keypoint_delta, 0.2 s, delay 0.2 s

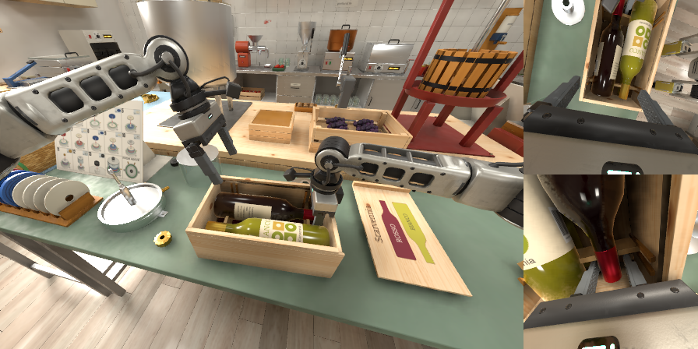R 152 403 307, 3 100 0, 15 -1 99, 44. L -86 232 330, 34 94 -5, -15 0 -99, 104. Base. Camera 450, 0 63 78, 100 0 0

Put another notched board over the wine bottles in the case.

R498464501502499498503500498 B500500500
